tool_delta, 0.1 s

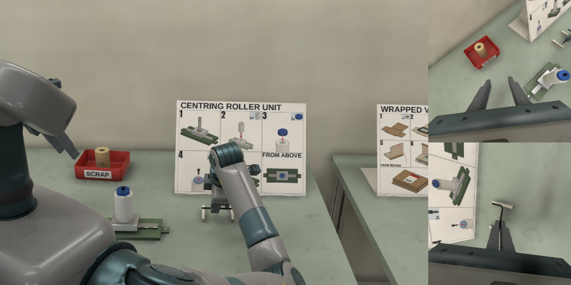R 26 763 1148, -8 88 47, 1 48 -88, 4. L -403 619 1202, 27 88 40, 82 0 -57, 50. Base. Camera 1625, 1 43 90, 100 -3 0

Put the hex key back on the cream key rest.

R500500500500500501496 L500500500500500500500 B500500500
